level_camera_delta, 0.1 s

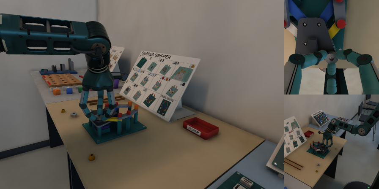R -123 236 487, 0 100 -1, 13 -1 -99, 21, tips 0 -19 152, 16 9 152, -15 9 152. Base. Camera 318, 2 31 95, 100 -7 0

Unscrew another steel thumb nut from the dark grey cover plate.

R501500501501447501485t500515493i481490489m517490490 B500500500
